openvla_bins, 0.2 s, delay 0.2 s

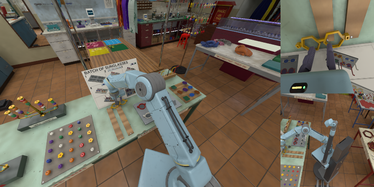R -187 66 737, -1 72 69, -83 38 -41, 33. Base. Head 15 46. Camera 613, 0 -70 -72

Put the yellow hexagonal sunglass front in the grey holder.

128 131 131 128 128 128 117 128 128 128 128 128
